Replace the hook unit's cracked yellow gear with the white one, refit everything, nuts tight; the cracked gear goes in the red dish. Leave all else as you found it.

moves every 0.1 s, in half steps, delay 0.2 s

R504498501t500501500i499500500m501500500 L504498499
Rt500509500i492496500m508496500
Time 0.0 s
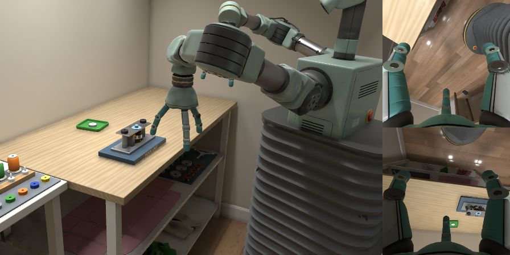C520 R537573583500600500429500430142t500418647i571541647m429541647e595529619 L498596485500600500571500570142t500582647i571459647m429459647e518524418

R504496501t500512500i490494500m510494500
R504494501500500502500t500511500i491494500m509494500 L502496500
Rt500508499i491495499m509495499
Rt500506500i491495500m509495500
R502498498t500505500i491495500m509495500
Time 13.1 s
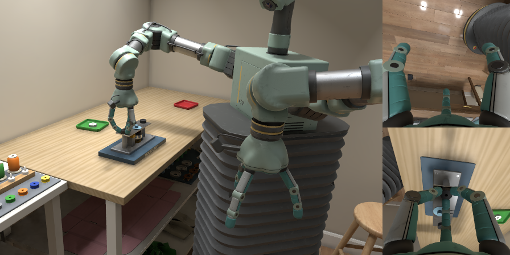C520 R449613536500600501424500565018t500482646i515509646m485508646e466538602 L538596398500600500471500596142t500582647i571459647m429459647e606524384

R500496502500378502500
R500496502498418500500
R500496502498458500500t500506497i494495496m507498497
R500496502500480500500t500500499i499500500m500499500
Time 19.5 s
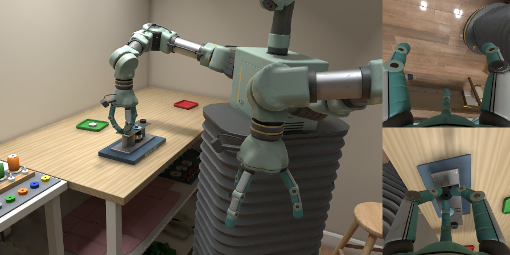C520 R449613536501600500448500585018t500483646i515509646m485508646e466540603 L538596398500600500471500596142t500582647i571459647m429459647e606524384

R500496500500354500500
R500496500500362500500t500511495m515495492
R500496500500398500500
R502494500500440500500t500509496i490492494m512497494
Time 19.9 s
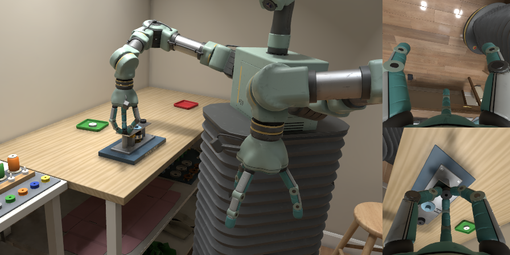C520 R448613536500600500402500518018t500482646i515509646m485507646e466536602 L538596398500600500471500596142t500582647i571459647m429459647e606524384

R502496500500472500500t500503499i497497499m504499499
R502496500500494500500t500499500i501500500m499500500
R502496500500540500500t500498500i502501500m498501500
R502496500500588500500t500497500i503502500m498502500e498504500
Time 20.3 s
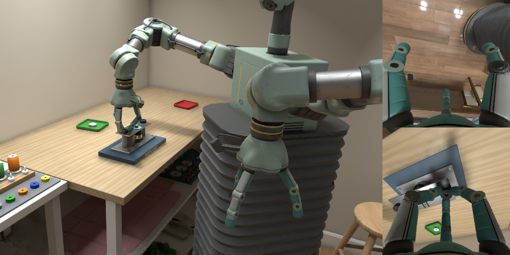C520 R448613536500600501404500472019t500482646i516509646m485508646e466535601 L538596398500600500471500596142t500582647i571459647m429459647e606524384

R502498502500626500500t500497500i503502500m498502500
R502498502500640500500m498501500
R501500504500644500500m498501500
R502498502500644502500t500499500i501501500m498502500
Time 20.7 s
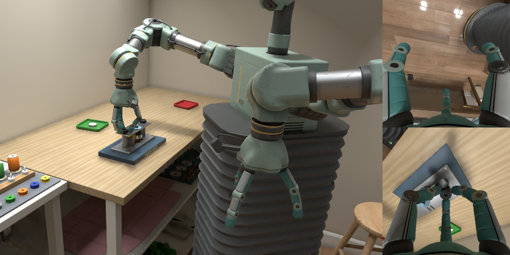C520 R448613536500600500400500509025t500479646i518510646m482510646e466535601 L538596398500600500471500596142t500582647i571459647m429459647e606524384

R502498502500646502500t500499500i501501500m498502500
R502498502500646502500i501501500
R502498502500646500500t500499500i501501500
R502498502500644500500
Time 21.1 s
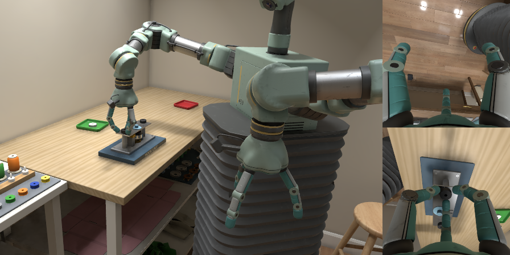C520 R448613536500600501440500580029t500477646i520511646m480511646e466539602 L538596398500600500471500596142t500582647i571459647m429459647e606524384

R502498502500644500500m499500500
R502498502500644500500t500499500
R502498502500646500500
R502498502500646502500
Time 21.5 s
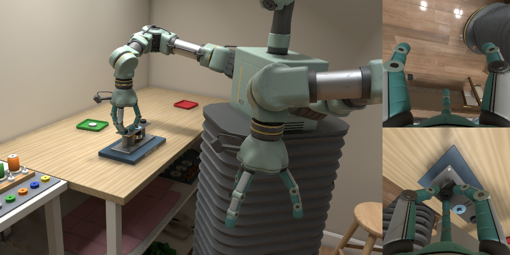C520 R448613536500600501519499598032t500476646i521512646m479512646e465542603 L538596398500600500471500596142t500582647i571459647m429459647e606524384

R502498502500646502500
R502498502500644500500e498518500
R502498502500644500500
R502498502500644500500
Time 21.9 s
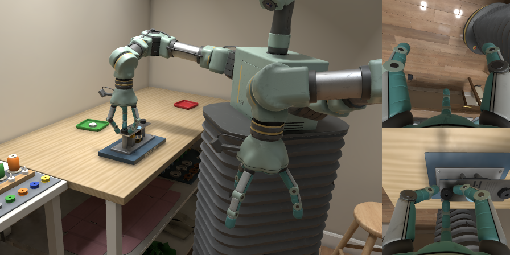C520 R448613536500600500586500551032t500475646i521512646m479512646e465547604 L538596398500600500471500596142t500582647i571459647m429459647e606524384

R502498502500646500500
R502498502500646502500
R502498502500646500500
R502498502500644500500
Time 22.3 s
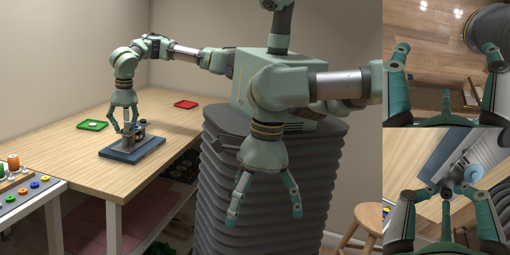C520 R448613536500600500596500471033t500475646i521512646m479512646e465550604 L538596398500600500471500596142t500582647i571459647m429459647e606524384

R502498502500644500500
R502498502500644500500
R502498502500644500500
R502498500500638502500t500504500i497498500m503498500
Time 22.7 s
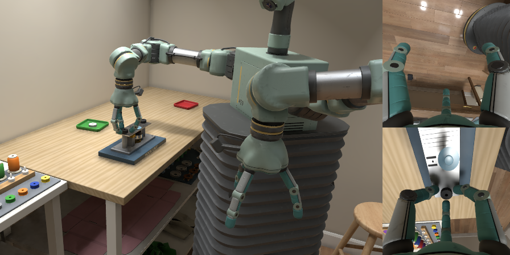C520 R448613536500600500542500409033t500475646i521512646m479512646e465555605 L538596398500600500471500596142t500582647i571459647m429459647e606524384

R502498500500606500500t500511500i490494500m510495500
R502498500500566500500t500511500m510495500
R500498502500530500500t500508500
Rt500503498i496498497m504497497
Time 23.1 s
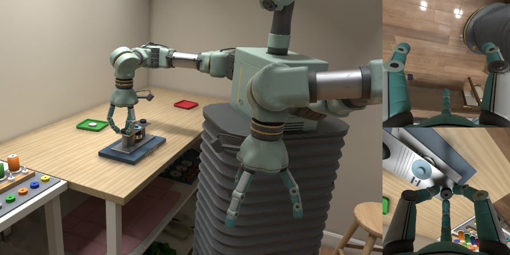C520 R448613536500600500466500406026t500479646i518511647m481510647e465560604 L538596398500600500471500596142t500582647i571459647m429459647e606524384

Rt500508495i489495493m509494493
Rt500512493i484491489m514490490
R502498502i484492490
Ri485492491m513492492
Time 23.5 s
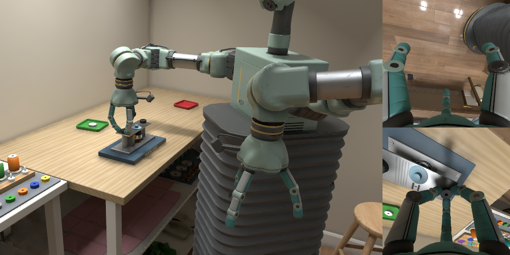C520 R448613536500600500453500411019t500482647i516509647m485509647e465561604 L538596398500600500471500596142t500582647i571459647m429459647e606524384

R502496502498474500500t500511494
R502496502498430500500
R502496502500388500500
R502496502500366502500
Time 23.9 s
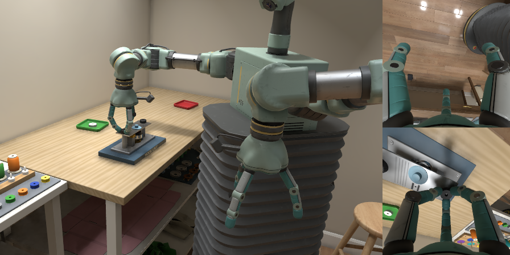C520 R448613536500600500456500410018t500483646i515509646m485508646e465561604 L538596398500600500471500596142t500582647i571459647m429459647e606524384

R502496502500358502500
R502496502500356500500
R502496502500356500500
R500496502500356500500
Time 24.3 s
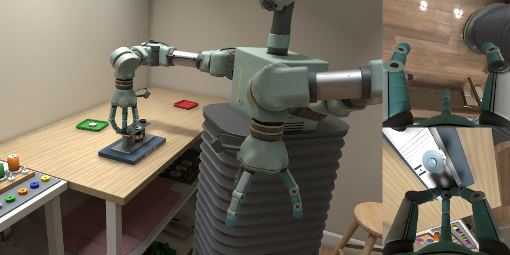C520 R448613536500600500523500403018t500483646i515509646m485508646e465557605 L538596398500600500471500596142t500582647i571459647m429459647e606524384

R500496502500356500500
R500496502500354500500i487490492
R500496502500354500500
R500496502500354500500
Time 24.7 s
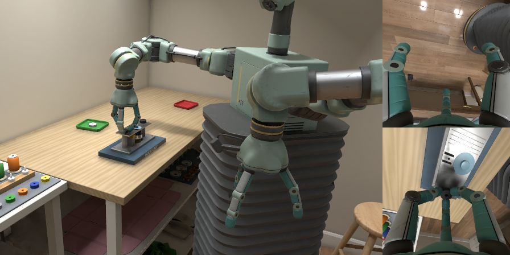C520 R448613536500600500588500452018t500483645i514510646m484508646e465552605 L538596398500600500471500596142t500582647i571459647m429459647e606524384

R502496502500356500500
R502496502500356500500
R500496502500354500500
R500496502500354500500i487489492m515493492
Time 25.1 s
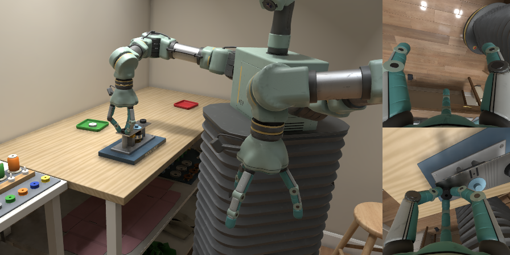C520 R448613536500600500594500533018t500483645i514509646m484508646e465547604 L538596398500600500471500596142t500582647i571459647m429459647e606524384

R500496502500354500500
R500496502498356500500
R500496502498354500500
R500496502498354500500
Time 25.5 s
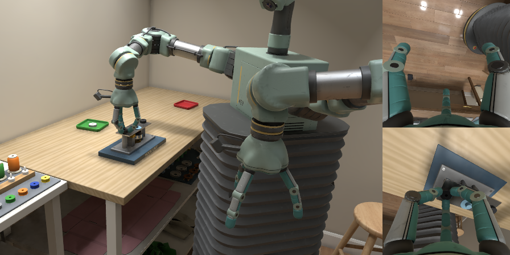C520 R448613536500600501539499592018t500483645i514509646m484508646e465543603 L538596398500600500471500596142t500582647i571459647m429459647e606524384

R500496502500354500500e501472490
R500496502500356502500
R500496502500356502500
R500496502500356500500
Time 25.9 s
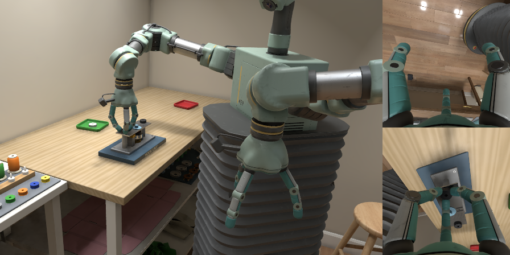C520 R448613536501600500457500590018t500483646i514509646m484508646e466540603 L538596398500600500471500596142t500582647i571459647m429459647e606524384

R500496500500354500500i488490493m515494493
R500496500500354500500
R502496500500376500500
R502496502500418500500
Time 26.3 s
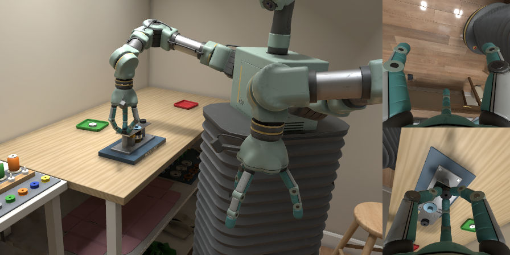C520 R448613536500600501404500529018t500482646i515508646m485508646e466536602 L538596398500600500471500596142t500582647i571459647m429459647e606524384

R502496502500458500500t500506498i493495497m507497497
R502496502500482500500t500499500i499500500m499500500
R502496502500516500500t500498500i501501500m498501500
R502496502500564500500t500497500i502501500m497501500
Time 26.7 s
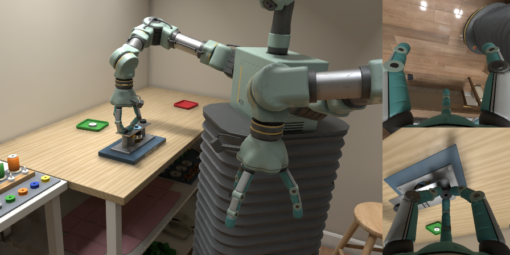C520 R448613536500600500404500473019t500482646i515508646m485508646e467534601 L538596398500600500471500596142t500582647i571459647m429459647e606524384

R502498502500610500500t500497499i503502499m497502499
R502498502498636500500m498501500
R502500502500644500500t500499500i503502500m498501500
R502498502500644500500t500499501m498502501
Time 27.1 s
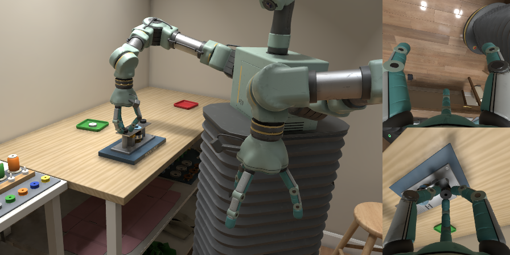C520 R448612536500600501400500499025t500478646i517509646m482509646e466535601 L538596398500600500471500596142t500582647i571459647m429459647e606524384

R502498502500644500500t500499501i502501501
R502498502500644502500t500499501
R502498502500646500500t500499500i501501500
R502498502500646500500i501501500m499501500e498516502
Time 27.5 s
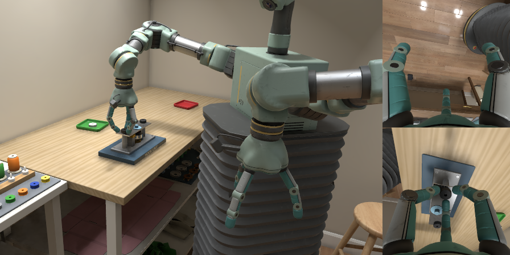C520 R448613536500600501432500573030t500477646i520511646m480511646e466538602 L538596398500600500471500596142t500582647i571459647m429459647e606524384

R502498502500646500500
R502498502500644502500
R502498502500644502500
R502498502500644500500
